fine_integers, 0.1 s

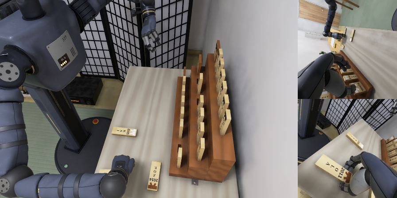R 470 -267 815, -2 1 -100, -35 94 2, 32, tips 15 22 124, 24 70 125, 6 70 125, -10 40 65, -21 39 59. L 407 304 997, 54 -6 -84, 10 99 0, 44, tips 15 -17 124, 24 -76 125, 7 -76 125, -9 -40 66, -21 -39 59. Base. Camera 708 -489 1585, -27 60 -76, 93 36 -5
46958,-26665,81497,5529,-30783,-246,3225,1482,2230,12417,2364,6960,12538,634,6951,12532,-971,4022,6533,-2124,3944,5879,40714,30359,99744,1283,25699,-401,4392,1517,-1711,12431,2423,-7577,12513,663,-7630,12523,-947,-4043,6561,-2101,-3915,5921,0,0,0

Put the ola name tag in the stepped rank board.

46978,-26650,81428,5542,-30811,-262,1583,1783,5339,11411,2177,5422,12141,528,5496,11948,-990,4023,6260,-2116,3942,5627,40744,30348,99731,1284,25700,-399,4390,1522,-1682,12428,2422,-7615,12508,660,-7622,12520,-950,-4017,6505,-2112,-3946,5882,9,-3,3
